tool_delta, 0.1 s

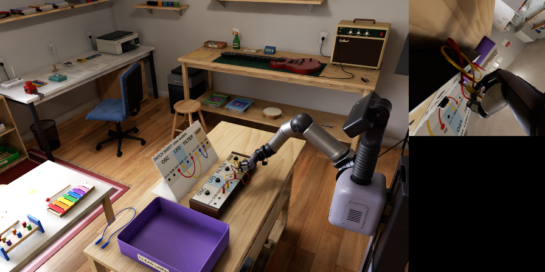R 125 967 1268, -94 29 17, -18 -2 -98, 1, tips 15 28 90, 15 46 92, 6 38 53, -8 36 47. Base. Camera 1068, -2 52 85, 100 4 0

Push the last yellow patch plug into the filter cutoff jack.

R509500502500499501499t501513494i503487492m500500500r500500500
